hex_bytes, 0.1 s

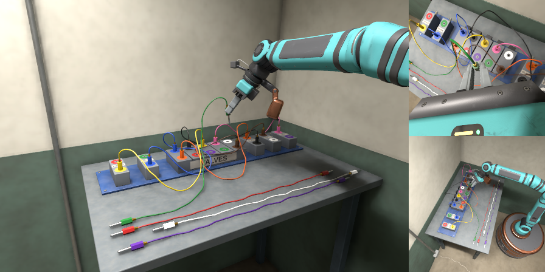R 92 223 949, -52 83 21, 38 1 92, 14. Base. Camera 452, 0 32 95, 100 0 0

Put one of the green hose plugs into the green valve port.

83E7CE8507C3867848FFC800800800
